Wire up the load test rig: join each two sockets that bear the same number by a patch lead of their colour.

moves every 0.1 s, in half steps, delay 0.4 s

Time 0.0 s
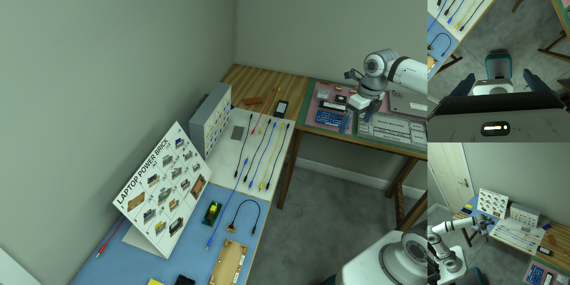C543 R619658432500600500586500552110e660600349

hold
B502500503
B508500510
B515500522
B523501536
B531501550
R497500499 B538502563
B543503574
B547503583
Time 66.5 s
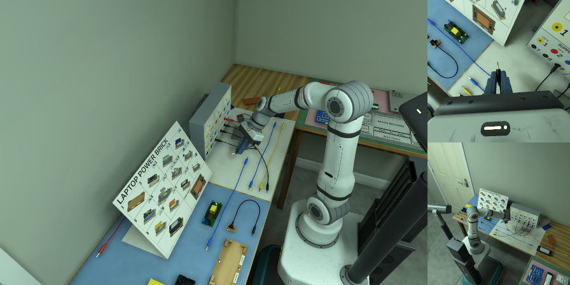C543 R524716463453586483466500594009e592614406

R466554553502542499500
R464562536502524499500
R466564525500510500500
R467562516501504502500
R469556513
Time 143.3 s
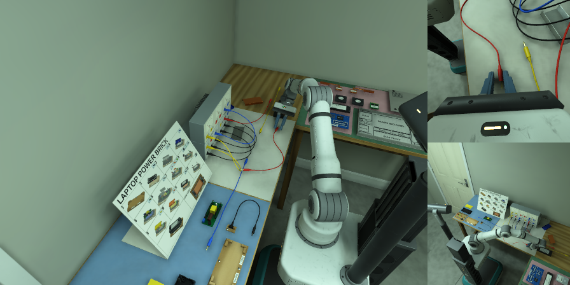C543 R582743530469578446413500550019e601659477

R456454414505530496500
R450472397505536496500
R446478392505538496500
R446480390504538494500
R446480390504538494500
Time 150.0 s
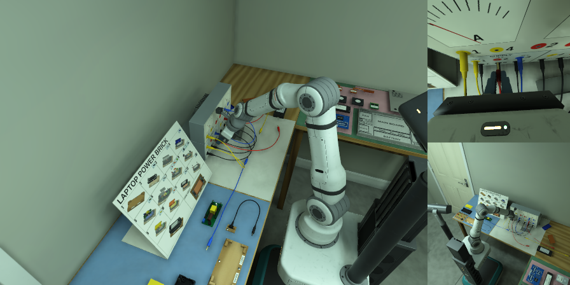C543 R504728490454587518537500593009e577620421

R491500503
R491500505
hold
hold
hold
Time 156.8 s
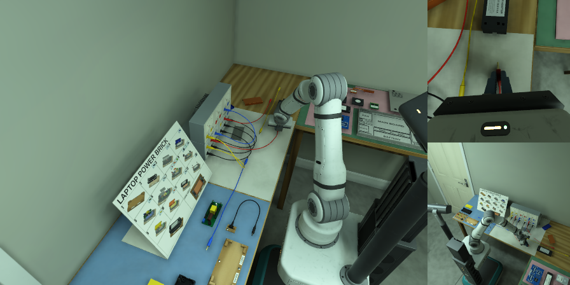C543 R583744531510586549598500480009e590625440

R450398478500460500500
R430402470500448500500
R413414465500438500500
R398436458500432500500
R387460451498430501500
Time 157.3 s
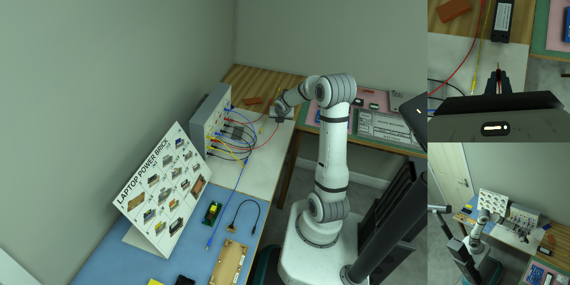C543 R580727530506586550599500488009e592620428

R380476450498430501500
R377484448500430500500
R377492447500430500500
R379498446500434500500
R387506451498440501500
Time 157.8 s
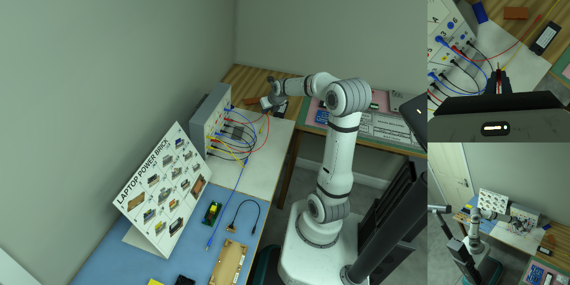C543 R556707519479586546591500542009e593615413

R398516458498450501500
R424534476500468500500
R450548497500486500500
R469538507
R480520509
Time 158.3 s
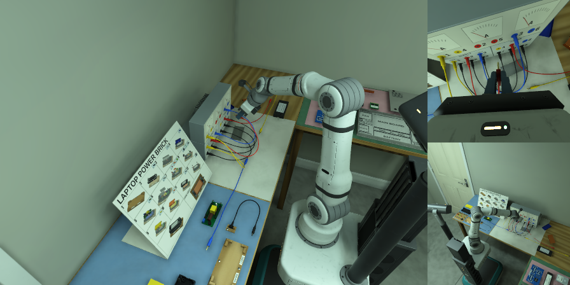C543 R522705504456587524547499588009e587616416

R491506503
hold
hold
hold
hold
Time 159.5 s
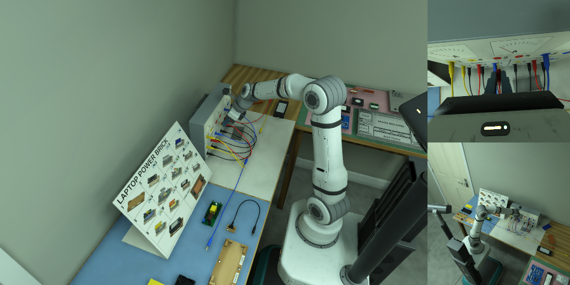C543 R510713504453586519537500593009e581619422

R491500505
R493500505
R496500501
hold
hold
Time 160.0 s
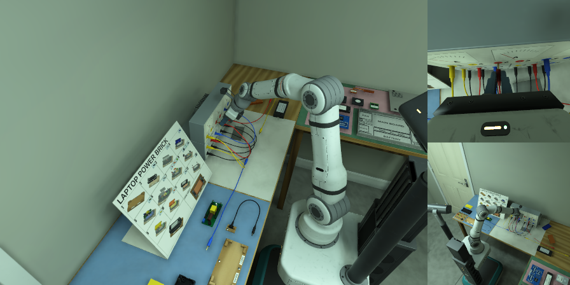C543 R508713505453586519536499593009e580620423

R491500505
R482500509
R476500511
R478500510
R482500509
hold
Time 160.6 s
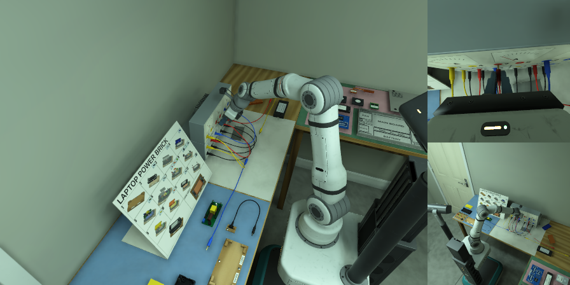C543 R507713505453586519537500593009e579620424

R492500503
R500500500
hold
hold
R500500500500500500511
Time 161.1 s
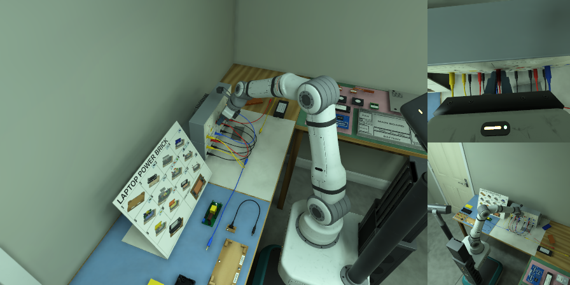C543 R505713506454587518536500593009e578621426

hold
hold
hold
R502498499
R509486497
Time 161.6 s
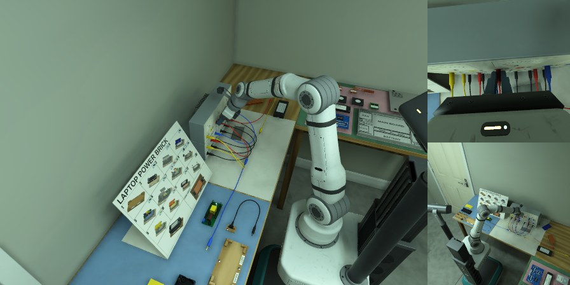C543 R505713506453586519537500593010e578621425

R519472495500498500500
R542458498500486500500
R561456506500472500500
R575476520500454500500
R580502533497440499500
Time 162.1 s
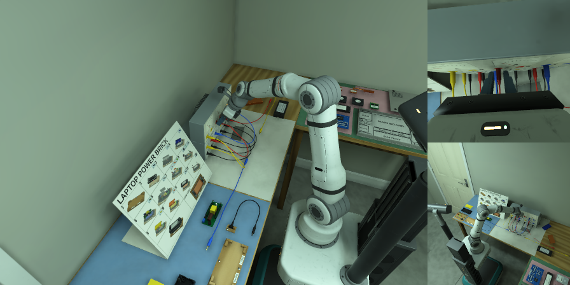C543 R506711506453586519536500593020e579620425

R581518543497434499500
R583518542500432500500
R586516539500432500500
R584518540500434500500
R583524540499434498500
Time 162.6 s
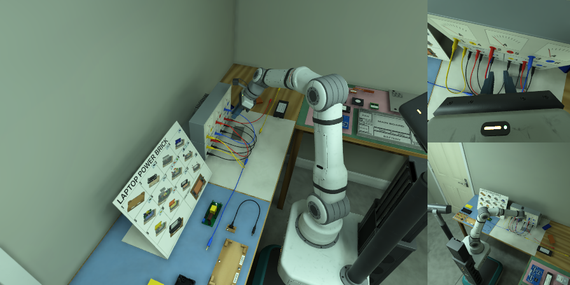C543 R526706512450586496493500600020e585622432

R582530539499432498500
R579540537500432500500
R572550534500434500500
R553562523502442499500
R530574513502452499500
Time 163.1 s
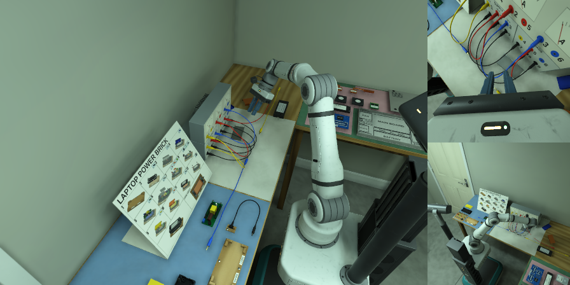C543 R548712523461586467436500577020e588635454

R515574505500470500500
R505566502499486498500
R500552500
R499540498502498499500
R500522500
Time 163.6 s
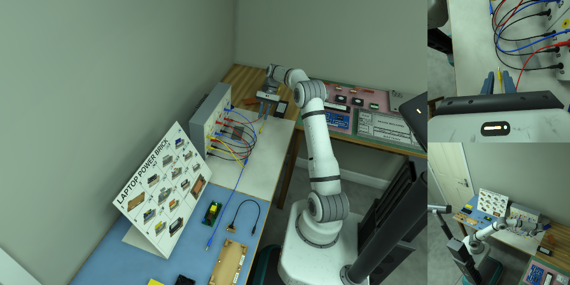C543 R560727528479586454409500541020e588647467

hold
hold
hold
hold
R497510499500502500500
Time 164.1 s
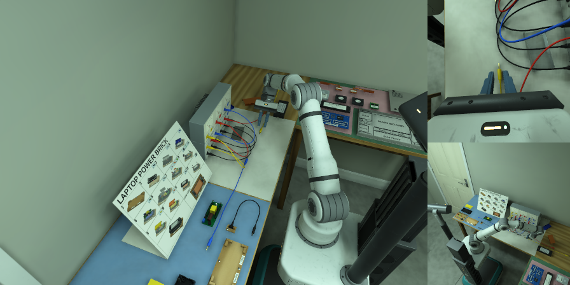C543 R560738528482587453407500537020e586652471

R497522497
R497530497
R497528497
R499520498
R500510500501500502480
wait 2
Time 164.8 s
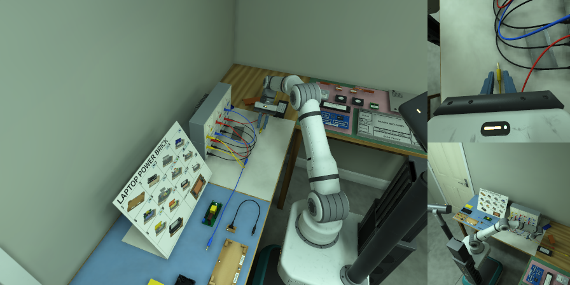C543 R560741528481587454407500538020e586653471

hold
R498502501
hold
R498500501
R500484500
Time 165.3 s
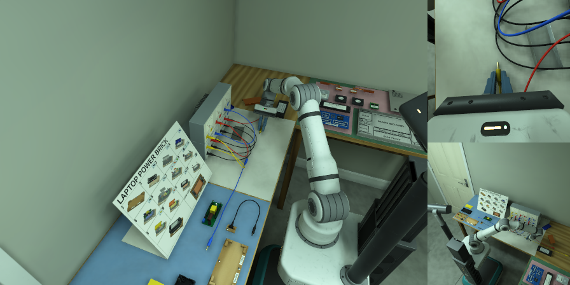C543 R560744528481586454407500538010e586654472

R499464498
R498438494500502500500
R495420487499506498500
R489408468499512498500
R483402447500520500500
R478402432500524500500
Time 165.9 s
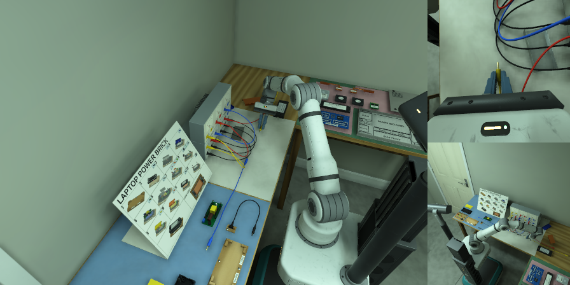C543 R560739528480587454408499538009e586653471

R476404426500528500500
R474406422500528500500
R474404422500528500500
R474404422500528500500
R474406422500528500500
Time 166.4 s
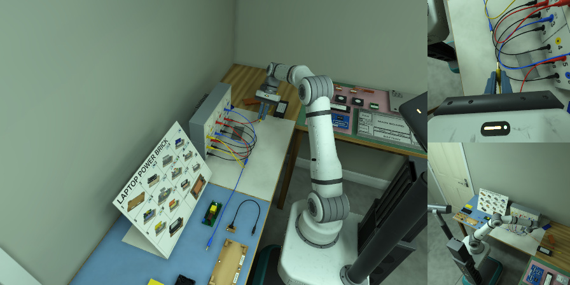C543 R555714516474587458415500552009e588637456

R475406424500528500500
R475406424498530501500
R469412432498536501500
R466430446500544500500
R464486494500554500500
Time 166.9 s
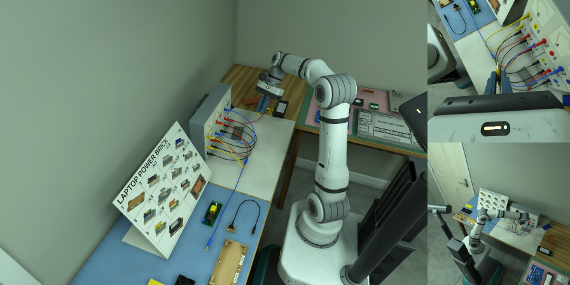C543 R549689495464587467432499573009e591620428

R465544544498562501500
R466580578499564503500
R469590585501564502500
R471592585503564501500
R472592587503560501500
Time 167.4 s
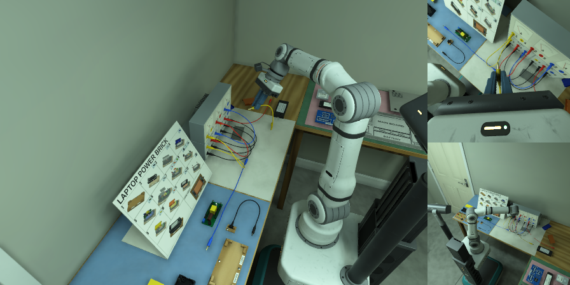C543 R540675484454587484467500594009e596613406

R471586574501550502500
R472580559500540500500
R471574542502526499500
R468568529502512499500
R467564520
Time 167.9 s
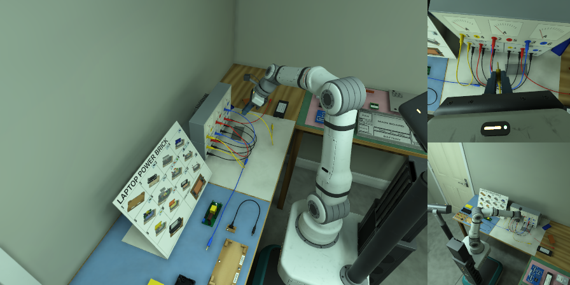C543 R532699506451587511522501598009e591616416

R467564516
R467562514
R471554513
R476534511
R482516509
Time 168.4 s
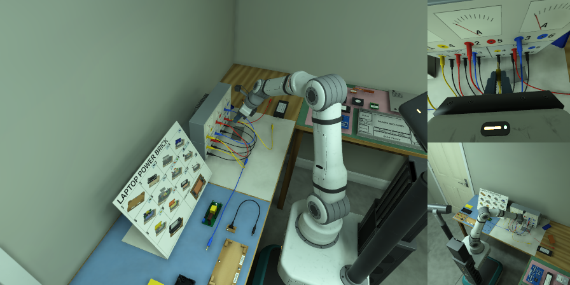C543 R523718515454587518538500593009e584621428

R491504503
hold
hold
hold
hold
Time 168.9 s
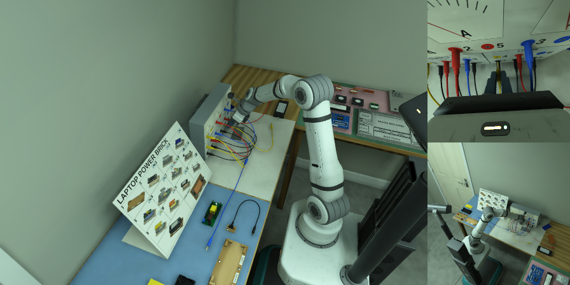C543 R517728518454587519538500593009e578626437

hold
hold
R498500501
R496500501
R492500503501502502500
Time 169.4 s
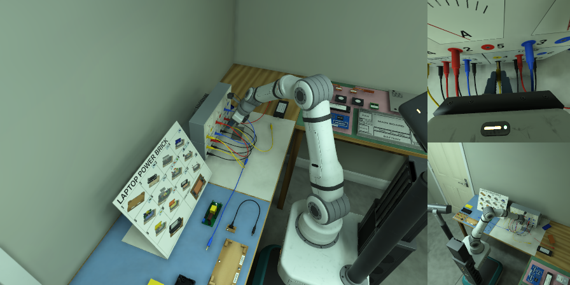C543 R517728518454587519538500593009e578626437

R491500503
R491500503
R492498503
R493498505
R493498505
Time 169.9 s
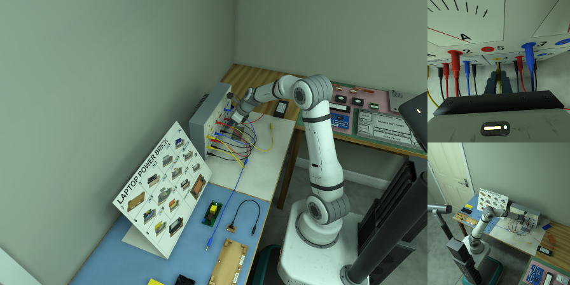C543 R516728518453586519538500592009e578626437

R491500503
R492500503
R493500505
hold
hold
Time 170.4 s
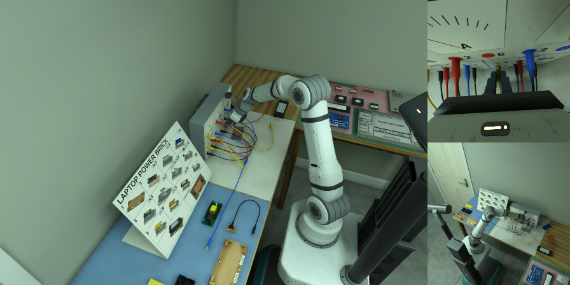C543 R513728519453586519538500592009e577627438

hold
R489500506
R480500509
R476500511
R476500511
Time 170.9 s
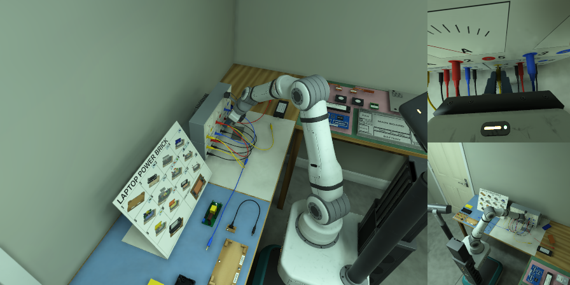C543 R513728519453586519538500592009e576627438

R478500510
hold
R489500506
R494500502
R496500501
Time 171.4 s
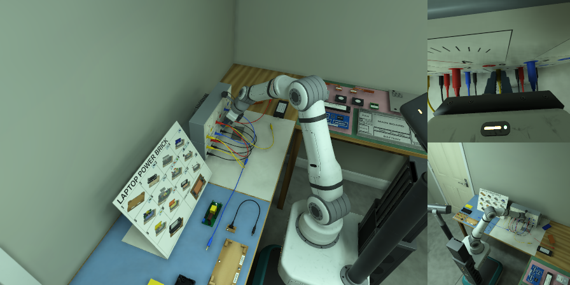C543 R510728520454587518538501592009e575628440

hold
hold
R500500500500500500500
hold
hold
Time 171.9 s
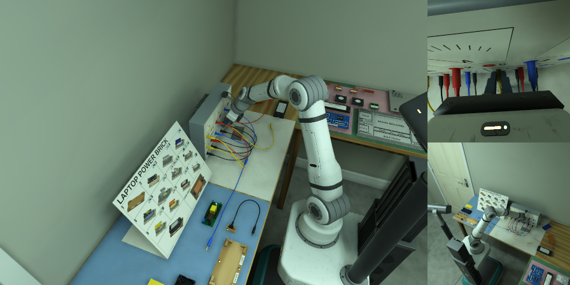C543 R510728520454587519538500592009e575628439

hold
R500500500500500500510
hold
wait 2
R502494499
R508482497
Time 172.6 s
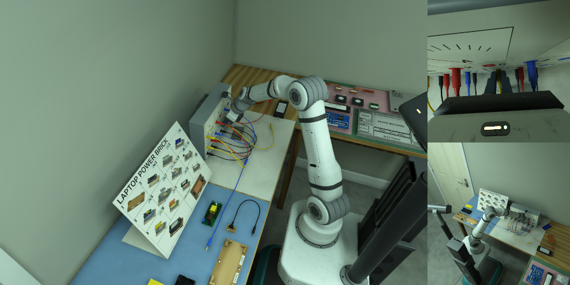C543 R510728520454587519538500592011e575628439

R517462494501500502500
R531438487
R547420483500502500503
R560412485500508500500
R575424494500520500500
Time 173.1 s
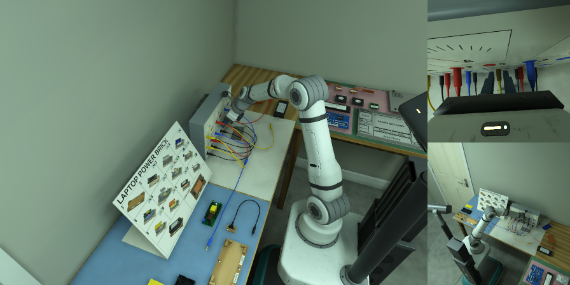C543 R511725520454587519538500592019e577626437

R592460514499542498500
R602498529497558499500
R605524537497564497500
R602534536491564493500
R592536533482562485500
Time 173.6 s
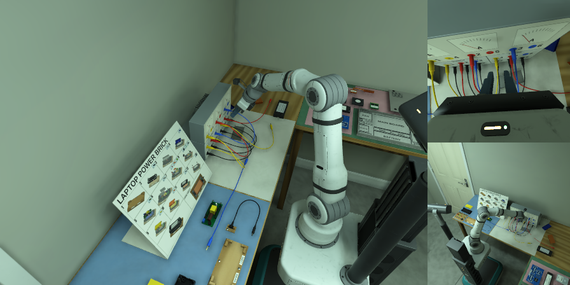C543 R527706517455586524548500588022e587618423

R588540532479560484500
R590548531494560494500
R589556528509560501500
R581562524518554502500
R562564520520542501500
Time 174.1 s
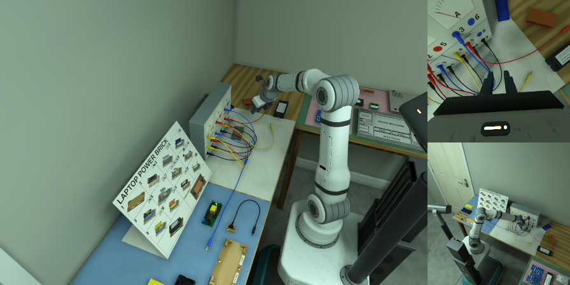C543 R553712526480591535588501548022e590619426

R538564512515526501500
R518558504508514499500
R507550502502506499500
R503534501
R502518499
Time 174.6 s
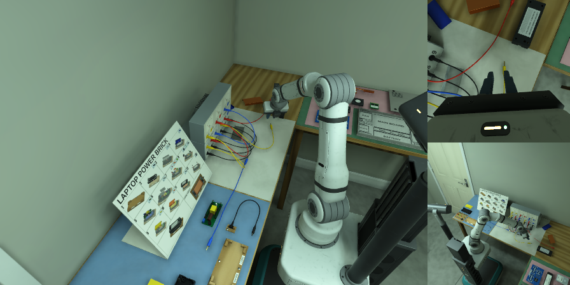C543 R573728533498588548600500503022e591621432

R500504500
hold
hold
hold
R501510508
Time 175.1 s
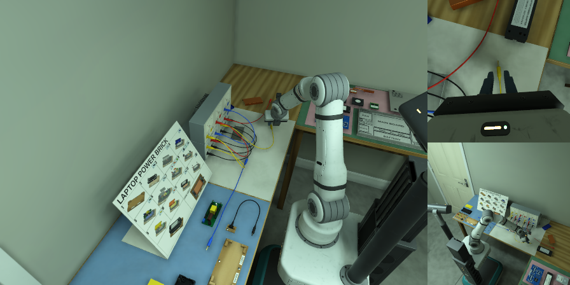C543 R575737533500587550600500499022e590624437

R501520515
R500530513500498500500
R500530506
R501522502
R501512502500500500477
hold
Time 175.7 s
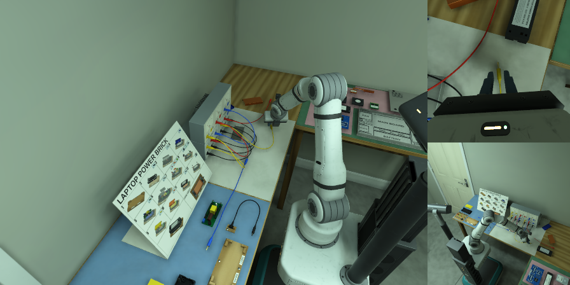C543 R575741535500587550600500500022e589626440

hold
hold
hold
hold
R500498500
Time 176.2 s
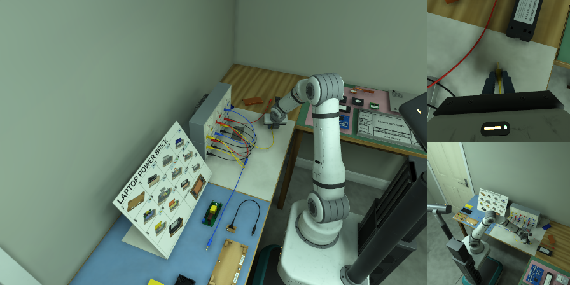C543 R575744536500587550600500500012e589627442

R500486500
R498466501
R497438497500498500500
R491418493500494500500
R477406483500482500500
R460402472500472500500
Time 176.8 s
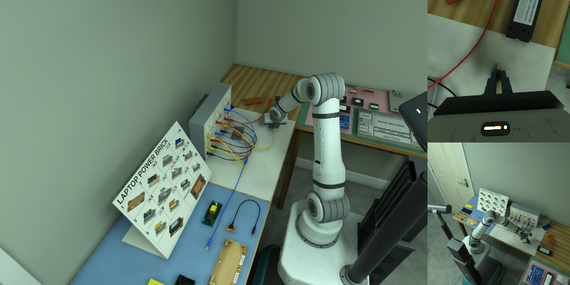C543 R575741536500587550600500500009e589626440

R443404461500462500500
R432410452500456500500
R420426444500452500500
R411442436500450500500
R402464429498448501500
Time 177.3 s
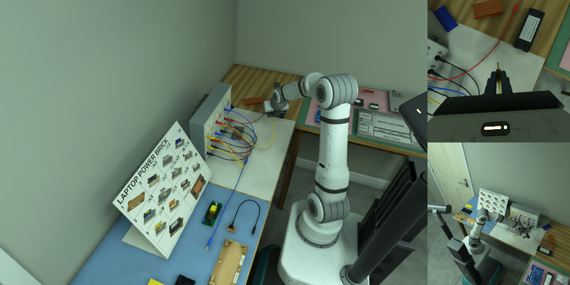C543 R569719531493587550599500515009e592619428

R399480426498448501500
R398488424500448500500
R398492424500448500500
R398500424498450501500
R399510426498452501500
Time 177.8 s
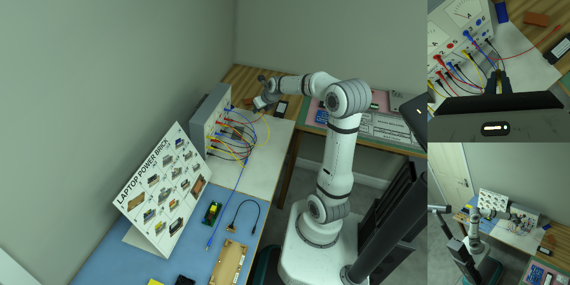C543 R546703514472587541582500557009e593615411

R406522434498458501500
R416530445500466500500
R439542471500480500500
R457548494498492501500
R473536508
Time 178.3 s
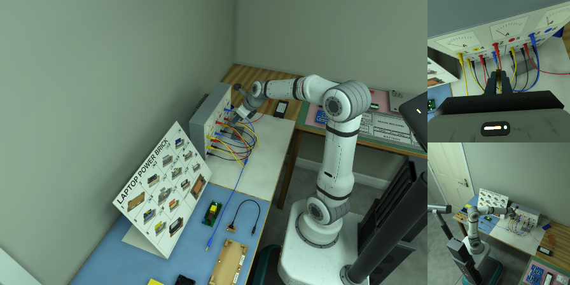C543 R519703494457587525550499587009e591614407

R482518509
R491506503
hold
hold
hold
